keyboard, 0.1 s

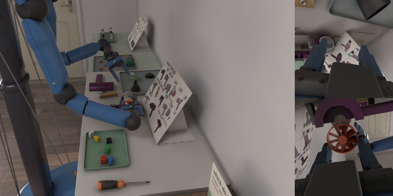R -87 701 1196, -12 13 98, -99 0 -12, 56. L -140 672 1456, 53 80 -28, 80 -37 47, 67. Base. Camera 802, 0 49 87, 100 -1 0

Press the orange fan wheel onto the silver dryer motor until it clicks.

R> f2 x9
